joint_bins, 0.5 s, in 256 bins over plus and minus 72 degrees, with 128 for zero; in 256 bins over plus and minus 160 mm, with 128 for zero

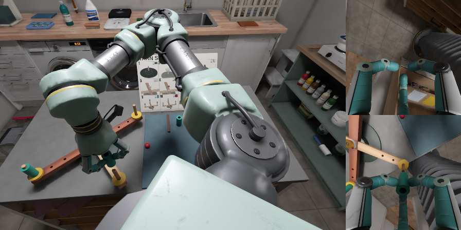R joints 99 46 -97 139 -118 103 86, 336 -180 205, 0 0 -100, -90 44 0, 21, tips 0 -20 132, 16 9 131, -16 8 132. L joints 120 65 -105 123 -111 114 -69, 381 319 295, 0 0 -100, 3 -100 0, 22, tips 0 19 133, 17 -10 133, -16 -9 133. Torso joints 450. Base. Head -61 47. Camera 65 -69 636, 33 -59 -73, -87 -49 0

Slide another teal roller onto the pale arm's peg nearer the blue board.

120 126 123 128 118 124 132 11 128 128 128 129 128 129 127 128 129 128 128 128 128 128 128 128 40 128 128 128 128 128 128 128 128 128 128 128 128 128 128 128
